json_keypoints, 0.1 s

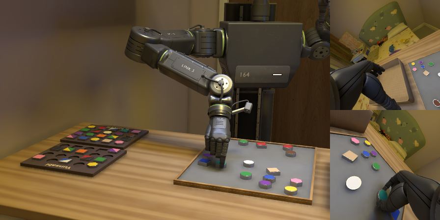R 553 -216 23, 0 -1 -100, 98 -21 0, 14, tips 12 21 104, 13 58 105, 6 37 56, -8 34 50, -18 34 46. L 510 56 373, 0 0 -100, -100 0 0, 81, tips 13 10 103, 18 -89 104, 3 -90 105, -11 -90 102, -24 -88 86. Base. Camera 1631 -426 415, -97 5 -23, 5 100 1
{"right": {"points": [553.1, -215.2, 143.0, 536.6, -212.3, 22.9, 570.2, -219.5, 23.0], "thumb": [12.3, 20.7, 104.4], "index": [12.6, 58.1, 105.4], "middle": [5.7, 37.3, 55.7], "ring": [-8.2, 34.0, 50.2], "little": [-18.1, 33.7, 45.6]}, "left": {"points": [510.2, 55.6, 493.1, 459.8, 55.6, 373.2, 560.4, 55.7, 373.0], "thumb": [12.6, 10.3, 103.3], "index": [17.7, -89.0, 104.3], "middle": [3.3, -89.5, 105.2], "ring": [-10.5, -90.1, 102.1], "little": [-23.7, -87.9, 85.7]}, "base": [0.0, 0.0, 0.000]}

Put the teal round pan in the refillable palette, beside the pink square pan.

{"right": {"points": [553.1, -215.7, 151.1, 543.6, -214.3, 31.1, 563.1, -218.4, 31.1], "thumb": [12.7, 28.2, 102.9], "index": [13.7, 50.5, 103.5], "middle": [5.7, 37.5, 55.3], "ring": [-8.3, 34.3, 49.7], "little": [-17.8, 33.9, 45.5]}, "left": {"points": [510.4, 55.4, 493.0, 459.9, 55.5, 373.1, 560.5, 55.6, 372.9]}}
